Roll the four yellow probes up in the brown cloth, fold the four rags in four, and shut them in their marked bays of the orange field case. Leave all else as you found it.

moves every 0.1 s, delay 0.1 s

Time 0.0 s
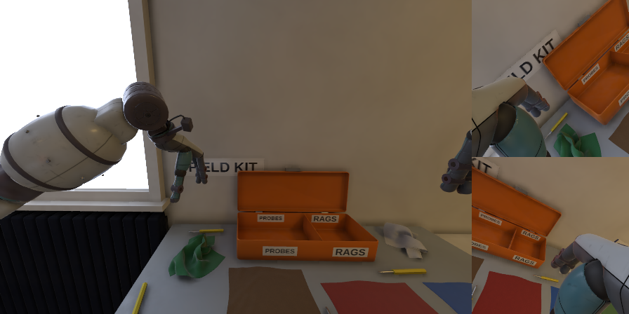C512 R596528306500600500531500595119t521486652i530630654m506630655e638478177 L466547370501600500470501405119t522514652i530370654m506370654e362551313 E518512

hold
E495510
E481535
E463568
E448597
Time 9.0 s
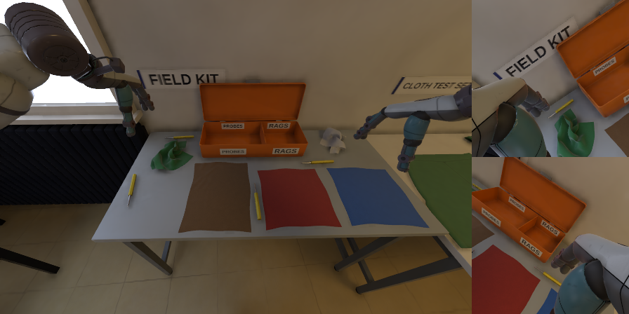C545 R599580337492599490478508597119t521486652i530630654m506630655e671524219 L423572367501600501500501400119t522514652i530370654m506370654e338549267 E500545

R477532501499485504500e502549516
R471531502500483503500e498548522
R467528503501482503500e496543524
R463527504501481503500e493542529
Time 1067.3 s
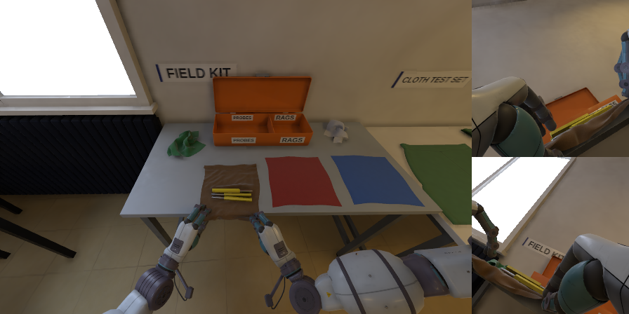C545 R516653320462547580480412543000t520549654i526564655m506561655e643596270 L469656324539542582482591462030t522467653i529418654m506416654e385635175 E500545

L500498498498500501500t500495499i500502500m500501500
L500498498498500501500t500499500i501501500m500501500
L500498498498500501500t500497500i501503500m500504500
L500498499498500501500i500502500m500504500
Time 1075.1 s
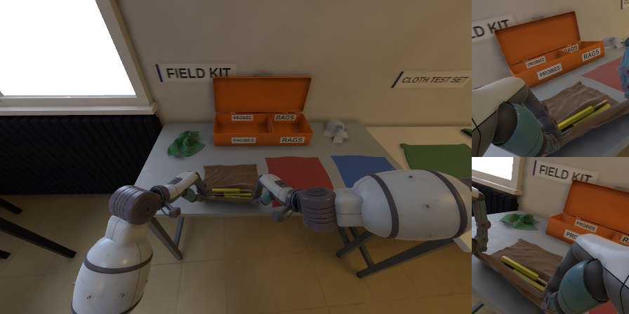C545 R518637335463592509479483596000t520549654i526564655m506562655e650552282 L468638337536593508479516404000t521449654i533433656m505439655e415656219 E500545

R501496509491500499500 L500496509491500500500
R501497506493500499500 L499497506493500500500
R500498503496500500500 L499498503
hold
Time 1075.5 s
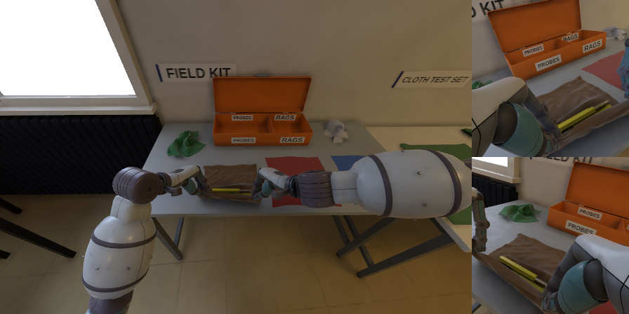C545 R518636337463593498479494598000t520549654i526564655m506562655e649547285 L468637340536593497480505402000t521449654i533433656m505439655e416655228 E500545

hold
L500500500500501500500
hold
hold
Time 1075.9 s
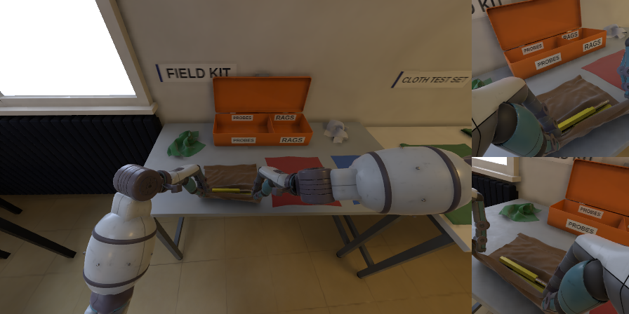C545 R518636338463593497479495598000t520549654i526564655m506562655e649547285 L468636340536593496479504402000t521449654i533433656m505439655e415655230 E500545

hold
hold
hold
hold
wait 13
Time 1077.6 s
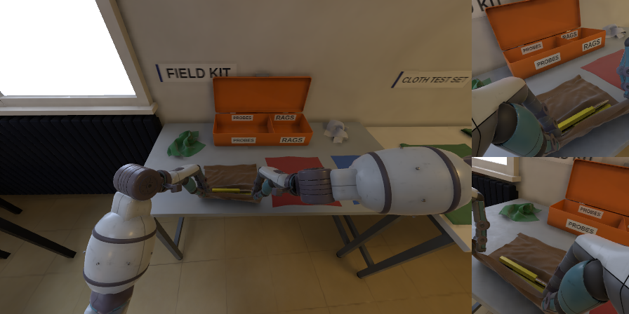C545 R518636338463593497479495598000t520549654i526564655m506562655e649547285 L468636340537593496479504402000t521449654i533433656m505439655e415655230 E500545

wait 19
R500500502498500500500 L499500502499500500500
R500500504496500500500 L499501503497500500500
R500501508494500499500 L500501506494500500500
R500502510492500499500 L500502508492500501500
R500502513489500500500 L499502511489500500500
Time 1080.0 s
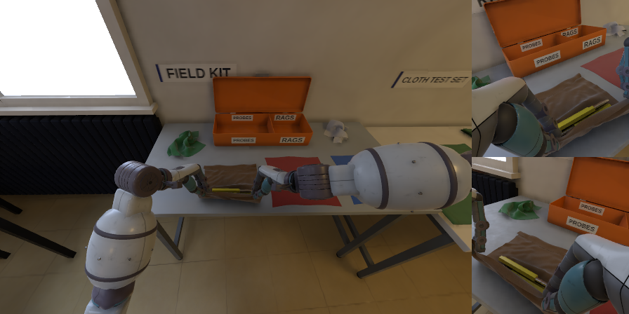C545 R518636340463593491479501598000t520549654i526564655m506562655e647543288 L468637341537593490479498402000t521449654i533433656m505439655e415654236 E500545

R501502515487500500500 L499503512488500500500
R500502516486500500500 L500503513487500500500
R500502516486500499500 L500503512487501500500e493489533
R500503516487500499500e485488516 L500503512486501500500e482485532
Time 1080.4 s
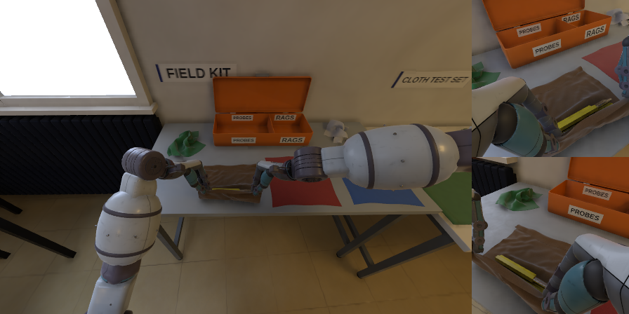C545 R518637344463590477479516596000t520549654i526564655m506562655e643537293 L468637345537590477479484404000t521449654i533433656m505439655e416652245 E500545

R500503516487500500500e486494514 L499504513487500500500e476482531
R500506515487500500500 L500505513487500500500e477482529
R501505516487500500500 L500506513487500500500e479481527
R501507515487500499500 L500507513487500500500e480480526
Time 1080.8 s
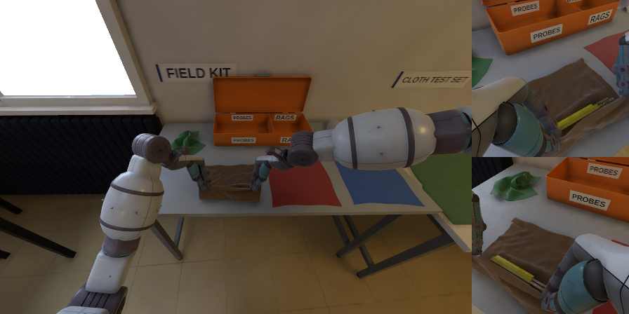C545 R517639350464583458479536591000t520549654i526564655m506562655e635533301 L468639349536583458479463409000t521449654i533433656m505439655e406644260 E500545

R501508514488500499500 L500509513487500500500e482481524
R500511512488500500500 L499510512488500500500e483482522
R501510512489501500500 L499510512489500499500e484482520
R501511512489501500500 L499510512489499499500e484481519
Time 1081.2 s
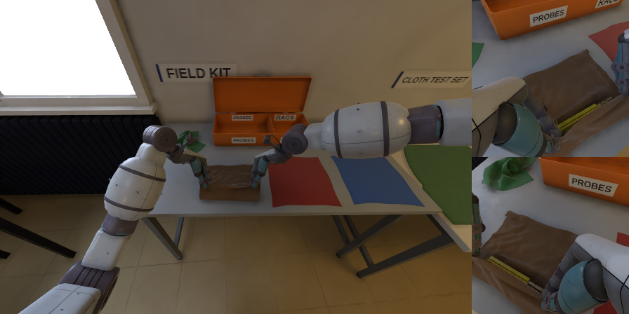C545 R517642354464574444479552583000t520549654i526564655m506562655e629537306 L468642354536574443479447418000t521448654i533433656m505439655e399636270 E500545

R501510512489500500500 L500511511490499500500e487482518
R500511509491500500500 L500510509492500500500e490485515
R501509507493500500500 L500510507493500500500e493489511
R501506504495500499500 L499507505495500500500e493491508
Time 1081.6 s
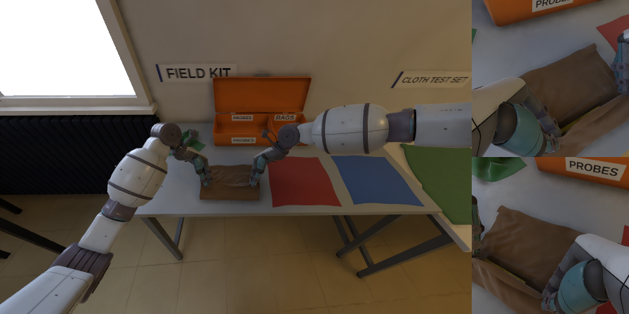C545 R517645357463566435479563575000t520549654i526564655m506562655e626542309 L468645357536567435479438425000t521448654i533433656m505439655e396631275 E500545

R501504503497500499500 L499505503497500500500e493493505
R500502502499500500500 Le495496502
hold
L500501500
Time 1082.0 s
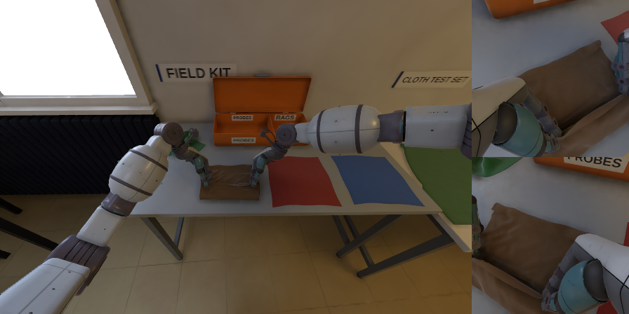C545 R517647359464563431479567572000t520549654i526564655m506562655e623544311 L468647358536563431479433428000t521448654i533433656m505439655e394628278 E500545

hold
hold
Le495497499
R500500501 L500502501500499499500e492495500
Le490493501
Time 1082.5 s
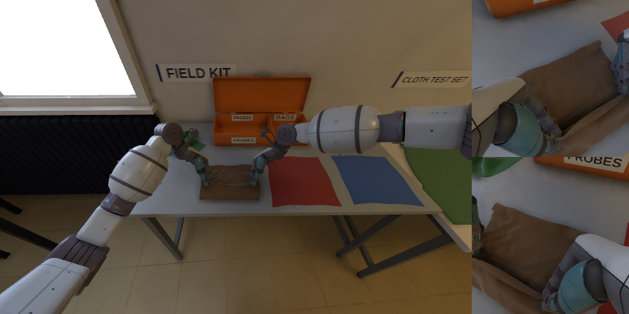C545 R517647359463563431479566572000t520549654i526564655m506562655e623544311 L468647358536563431479434428000t521448654i533433656m505439655e392627278 E500545

L501503501t503475490i496519492e491494501
R500500501t503521492i503486495m500496497 Lt502482493i497514494m501504497
R500500502t502512496i504493498m500498498 Lt501491497i498508497m501501499
Rt501501499i503503500m500505500 L500501501t501502500i499501499m500494500
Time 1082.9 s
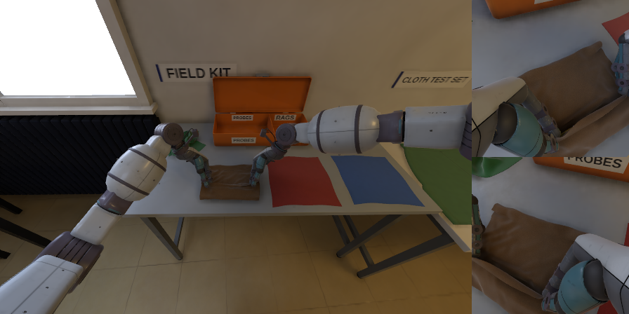C545 R517647359463563431479566572000t520549654i528563655m506562655e623544311 L468648359537563431479434428000t521448654i531432656m506438655e390625279 E500545

Rt501504499i501502500m500502500 Lt500501500i498503499m500497500
R500499501t501502498i501508500m500505500 L501500502t501504499i499500498m500494499
Rt501498498i501513500m500506500 Lt501507499i499496498m500493500
Rt501493498i501515497m500509500 Lt501511499i500491498m500491500
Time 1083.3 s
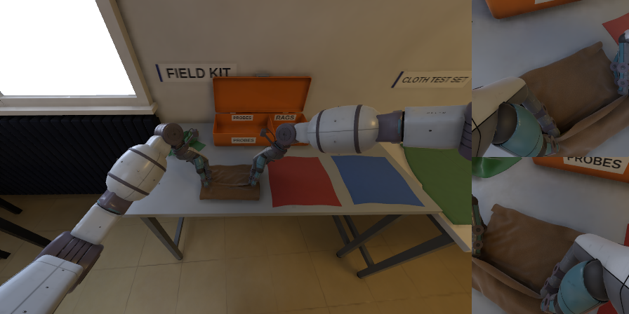C545 R517647360464563431479566572000t521548654i530565656m506565654e623544311 L468648359537563431479434428000t520451654i530433655m506434654e391625279 E500545

Rt500491500i500510498m500508500 Lt500508500i500492500
Rt500495501i499502500 Lt500503500
Ri499498502 Li500499501m500497501
Ri500497501m500504501 Lm500497501
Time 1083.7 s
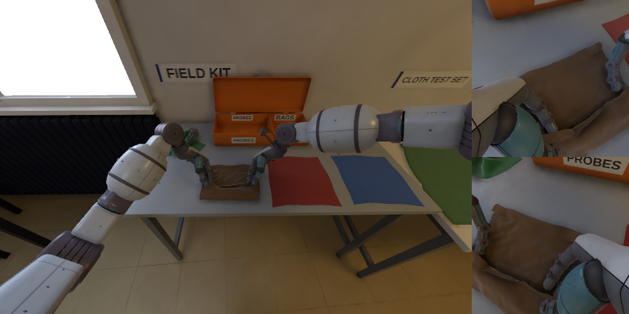C545 R517647360464563431479566572014t521541653i530578653m506573653e623544312 L469648360537563431479434428014t521460653i530424654m506427654e391625280 E500545

R500501501 Lm500496501
Rm500505502 L500501501
R499501503 L500501503
R499502505m499505502 L500501506
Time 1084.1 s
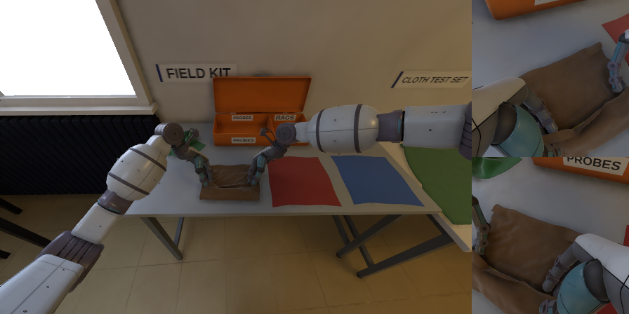C545 R517647360464563431479566572013t521541653i530576654m506574654e623544312 L469648360537563432479434428014t521460653i530424654m506426654e391625280 E500545

R499502509500500500500m499505502 L500501509m499496502
R499502512501500500500 L500501512501500499500m499496502
R499502515m500506502 L500501514m499496502
R500502516502500500500t500499500m500506502 L500500516502500500500m500495501
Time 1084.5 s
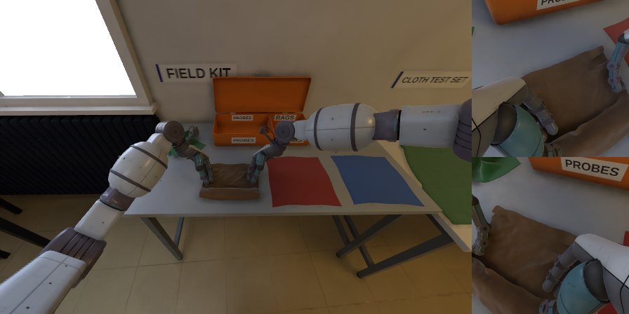C545 R517647365464564432479565573013t521541653i530576654m506574654e621545313 L468648364537563432478435427014t521460653i530424654m506425654e392624283 E500545

R500501517503500500500m500507502 L500499517503500500500
R500499517505500500500t500498500i500502500m499508502 L500497517505500500500t500502500i500498500m500494501
R500496516507500500500m499508501e499494501 L500495516508499500500
R500494515510500500500t500498500i500502500m499507501e502490499 L500492515510499500500t500503500i500497500m500495500
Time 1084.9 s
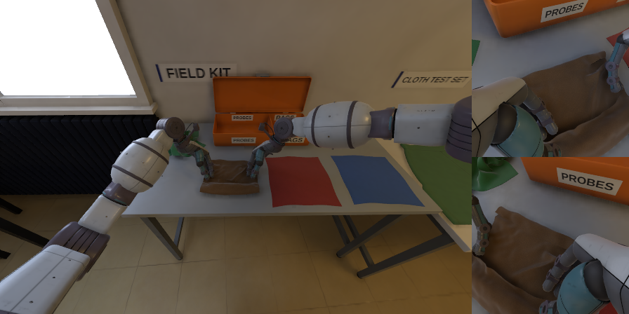C545 R517646370464567435479562576017t521539653i530577654m506578655e620546314 L468647370537567435479438424018t521461653i530423654m506421655e393622285 E500545

R500491513512500500500t500497500i500502500m500506500e503488498 L500491513512500500500t500503500m500499499
R500490512513500500500i500502500m501500499e505486497 L500490512513500501500t500503500i500497500
R499490511513499498500t500497500i500503500 L501491510513501502500t500503500i500497500
R499494509513498496500i500503500 L502494508513501504500t500503500i500497500m500499500
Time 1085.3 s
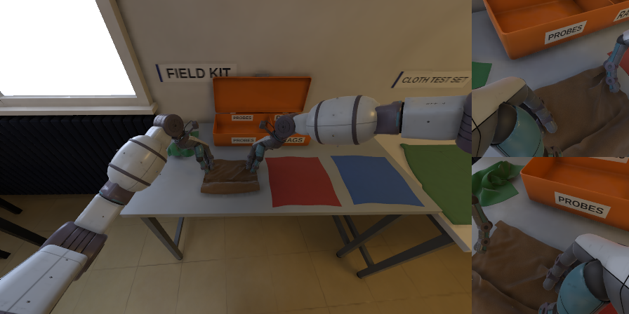C545 R517643377465578449479547586025t521536653i530580654m506583655e621539313 L468643376536578449479453414025t521464653i530420654m506419654e392622284 E500545

R497492509513498495500t500497500i500503500 L502494508513502506500i500498500m500498500
R497496506512498493500 L502496507513502507500t500503500i500497500m500497500
R497497505512498492500t500497500i500503500m500502500 L502497505512502507500
R496496505512497492500i500502500e492487504 L502497505512503507500t500503500i500497500m500498500
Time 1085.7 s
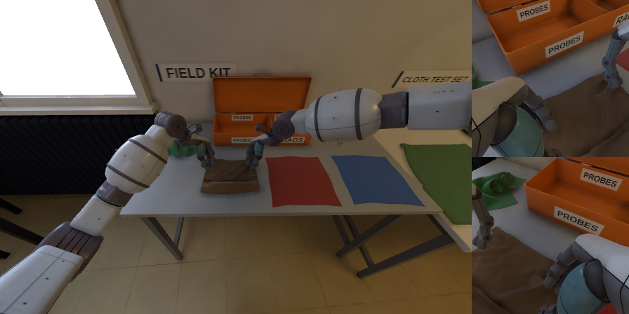C545 R516641380474589463480533592029t521533653i530583654m506583655e618531314 L469642380527589463480468407031t521468653i530416654m506416654e390621284 E500545

R497497505512497492500t500497500i500503500m500503500 L502497505512503508500m500498500
R498498505512497492500i500501500m500501500 L503497505512502508500t500503500i500498500m500498500
R498498505512497492500t501497500i500503500m500502500 L503498505512502507500i500498500m500498500
R497497505512497492500i500502500 L503497505512503507500t501503500i500497500m500498500
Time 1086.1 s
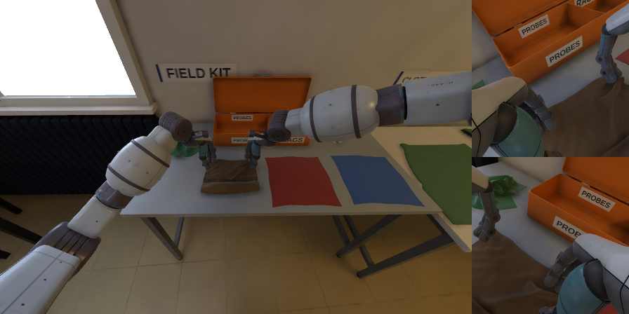C545 R516641383484596476479520596034t521530653i530585654m506585655e616529315 L469641382517596476480480404036t521470653i530414654m506414655e389620283 E500545

R496497505512498492500t500497500i500503500m500503500 L502498505512503508500m500498500
R497498505511498493500i500501500e493498504 L502498505512502508500t500503500i500498500m500497500
R498499504510498494500t500497500i500502500m500503500 L502499504510502506500
R498499504509498494500t500498500 L502498503509502505500i500499500
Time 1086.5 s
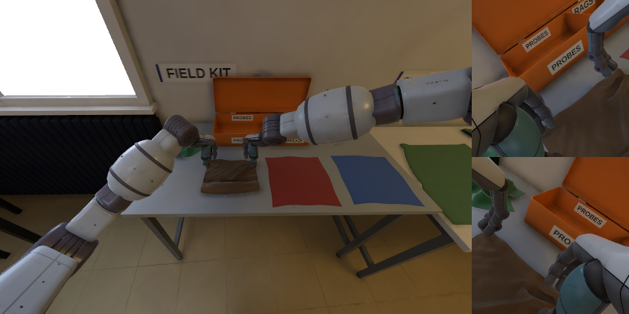C545 R515640386494600492478507597040t521528653i530588654m506588655e614528317 L470640385506600492478494403042t521473653i530411654m506411655e387620283 E500545

R498499502506498496500i500502500 L501499502506501504500i500499500
R499499502504499497500 L501499502504501503500
R500500501
L500500500501500500500
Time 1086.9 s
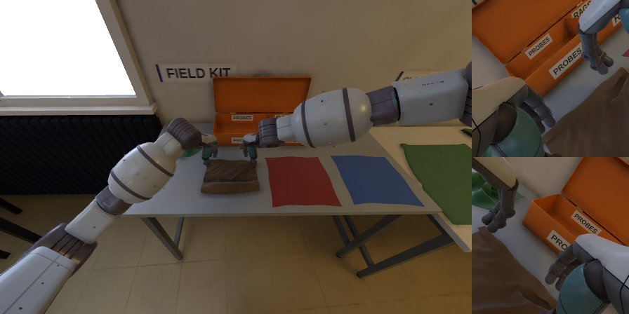C545 R515639388500600500476500597043t521526653i530590655m506590655e613528317 L470639387500600500476500403044t521474653i530410654m506410655e387620282 E500545

L500501500
hold
hold
R500501502 L500501502
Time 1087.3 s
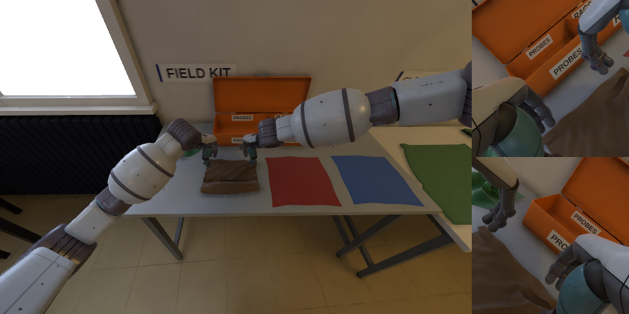C545 R515639388500600500476500597043t521526653i530590655m506590655e613528318 L470640387501600500476501403044t521474653i530410654m506410655e387620282 E500545

R499503504 L501503504
R498505506 L501505507
R498506508501500500500 L501506510
R498507510 L501507513
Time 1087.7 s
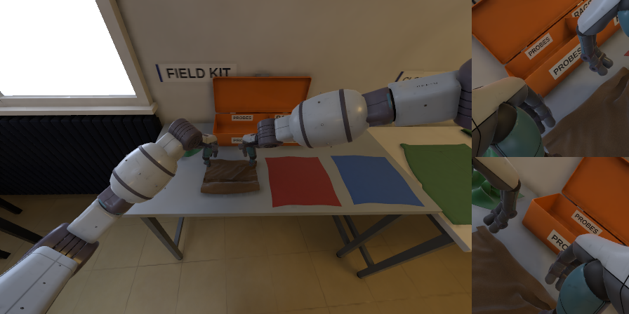C545 R514640389500600500476500597043t521526653i530590655m506590655e612529318 L470641389501600500476500403044t521474653i530410654m506410655e388620282 E500545

R498508511 L501508514501500500500
R497509512e492505505 L502509514
R497510512501499501500e492505505 L502510513
R497512509 L501512511
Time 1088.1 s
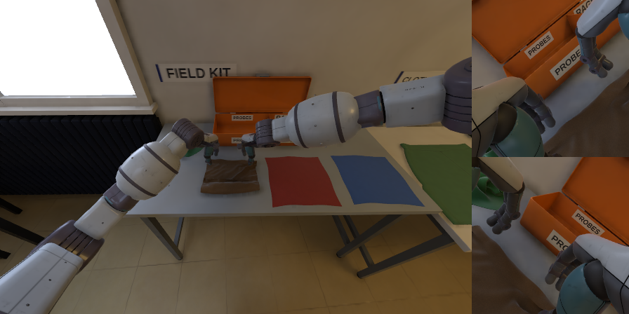C545 R513644394500600501476499597044t521526653i530590655m506590655e609531320 L471644394501600501476501403044t521474653i530410654m506410655e390621284 E500545

R499513505501500500500 L500513508
R500512502 L500513505
R500510501 L501511502
R500508500 L500509500
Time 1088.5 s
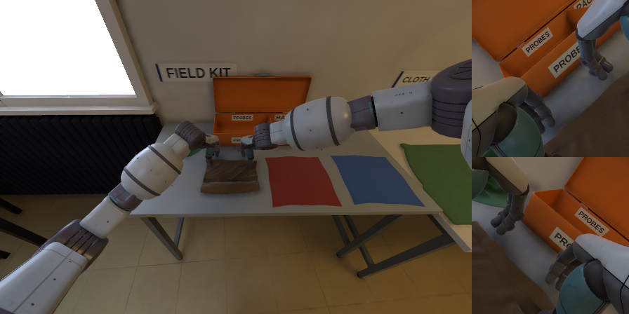C545 R513649396500600502476498597044t521526653i530590655m506590655e607535321 L471649397501600501476501403044t521474653i530410654m506410655e392621285 E500545

R500505500 L500506500
R500503500
hold
hold
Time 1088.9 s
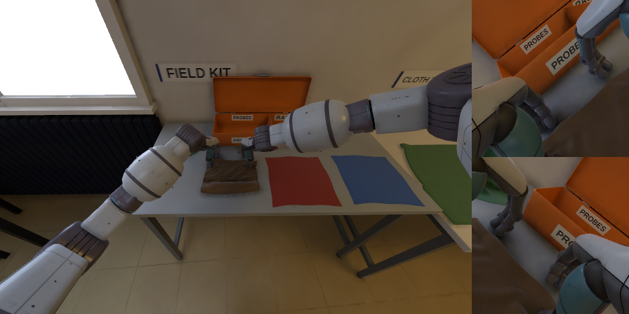C545 R513650396500600502476498597044t521526653i530590655m506590655e607537321 L471651397501600501476501403044t521474653i530410654m506410655e393622284 E500545

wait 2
R500501500 L500501500
R500502500 L500503501
R500503500 L500504501
L500504500t500500501
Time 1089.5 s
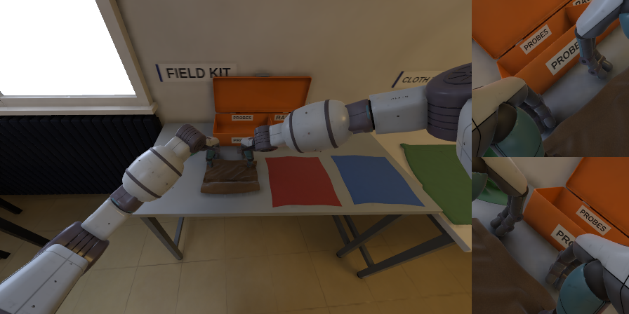C545 R513650396500600502476498597044t521526653i530590655m506590655e607537322 L471652397501600501476501403044t521475653i530410654m506410655e393623284 E500545

hold
Rt501499500
R500504500
Rt501498500
hold
R500503501 Lt501501500
Rt501498501
Rt501498501
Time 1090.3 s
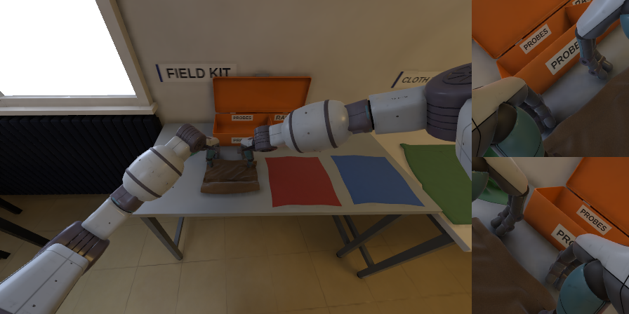C545 R513651396500600501475499597043t521526653i530590655m506590655e607537322 L471652398500600500476501403043t521474653i530410654m506410655e393622285 E500545

Rt501498501
hold
Rt501500500i500499500m500499499 Lt501500500i500501500m500501500
Rt501502500 L500504500t500498500
R501503499t500501500m500499500 L500504499t501493499i500504499m500503499
R501503498 Lt501485497i500509498m500505498
Rt501509499i499494499m500497500 L499504499501500500500t502480496i500512498m500506499
R501504499t500501500i500498500m500498500 L499503499t502479494i500513497m500507498
